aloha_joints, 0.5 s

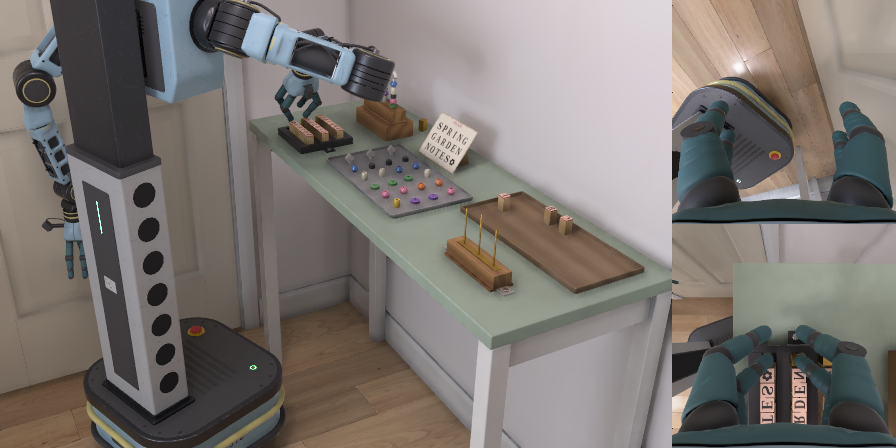R joints 60 51 -80 126 63 -62 94, 391 -51 878, 18 43 -88, 94 -34 2, 24, tips 19 -20 131, 19 20 131, -19 20 130, -19 -21 131. L joints -47 22 -11 63 -153 15 43, -46 348 464, 0 0 -100, 70 71 0, 112, tips 19 66 131, 19 -66 131, -19 -66 131, -19 66 131. Torso joints 693. Base. Camera -991 -1531 1626, 63 62 -47, 69 -72 -1
[-0.816, 0.378, -0.185, 1.105, -2.672, 0.259, 0.744, 1.00, 0.019, 0.066, 0.131, 0.019, -0.066, 0.131, -0.019, -0.066, 0.131, -0.019, 0.066, 0.131, 1.044, 0.885, -1.405, 2.193, 1.108, -1.076, 1.636, 0.22, 0.019, -0.020, 0.131, 0.019, 0.020, 0.131, -0.019, 0.020, 0.130, -0.019, -0.021, 0.131, 0.693, 0.000, 0.000, 0.000]

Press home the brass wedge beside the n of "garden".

[-0.819, 0.379, -0.183, 1.110, -2.673, 0.261, 0.745, 1.00, 0.019, 0.066, 0.131, 0.019, -0.066, 0.131, -0.019, -0.066, 0.131, -0.019, 0.066, 0.131, 1.057, 0.894, -1.378, 2.151, 1.186, -1.075, 1.574, 0.21, 0.019, -0.020, 0.131, 0.019, 0.020, 0.131, -0.019, 0.021, 0.132, -0.019, -0.021, 0.131, 0.693, 0.000, 0.000, 0.000]
